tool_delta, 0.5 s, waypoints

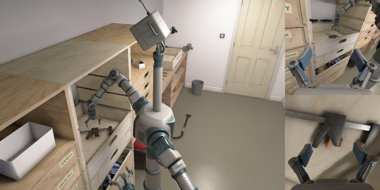R -439 1115 1495, -4 100 6, 92 1 40, 96. L -147 930 822, -48 3 88, 87 -9 48, 96. Base. Camera 1216, -1 48 88, 100 1 0

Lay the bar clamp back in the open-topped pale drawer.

R456488452502512476500 L500499498 B500500500
